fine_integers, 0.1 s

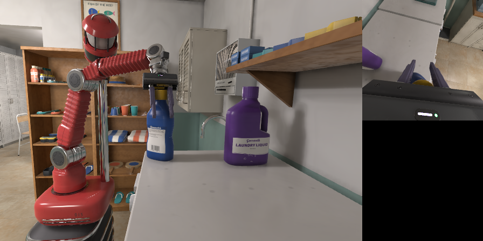R 394 482 1284, 60 7 -80, 12 -99 0, 49. Camera 1076 467 1360, -98 11 -14, 11 99 3
39424,48174,128424,-29363,-1754,-9837,4877

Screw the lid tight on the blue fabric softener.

40459,47200,125745,-29627,954,-11776,3933
